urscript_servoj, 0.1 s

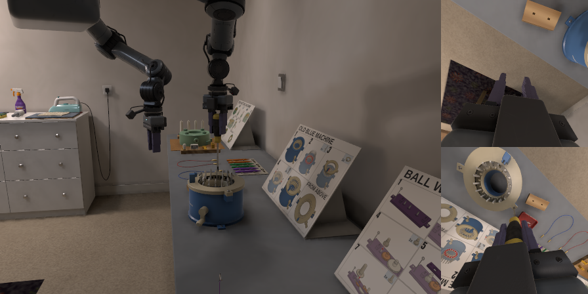R joints 77 -3 -105 64 -71 -5 -50, 484 44 268, 0 0 -100, -47 89 0, 30. L joints 50 48 -92 110 -67 -35 145, 310 215 189, 0 0 -100, 0 -100 0, 36. Torso joints 748. Base. Camera -71 -932 473, 49 84 -23, 87 -50 1
servoj([1.3424, -0.0506, -1.8309, 1.1098, -1.2459, -0.0949, -0.8807]) # right
rq_move(173) # right
servoj([0.8785, 0.8376, -1.6060, 1.9270, -1.1686, -0.6099, 2.5372]) # left
rq_move(157) # left
set_torso([0.748])
set_base([0.000, 0.000, 0.0000])

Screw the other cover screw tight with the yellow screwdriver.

servoj([1.2854, -0.0353, -1.7343, 1.0878, -1.2960, -0.1762, -0.4629]) # right
rq_move(255) # right
